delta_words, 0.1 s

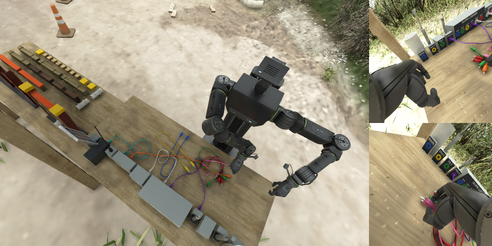R 434 1126 347, -2 100 1, -51 0 -86, 2, tips 15 28 89, 16 49 91, 5 37 53, -9 35 47, -18 35 43. L 589 1011 207, -20 97 16, 63 0 78, 15, tips 14 -20 90, 14 -59 91, 5 -37 62, -8 -34 55, -18 -33 50. Base. Camera 1182, 8 85 52, 100 -9 0

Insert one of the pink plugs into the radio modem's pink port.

R left 6 up 30 near 4 tipnear 3 ccw 1 tipright 6 close 2t503521488i504480486m500500501r500500500l500500500 L right 0t500500500i500500500m500500500r500500500l500500500 B500500500
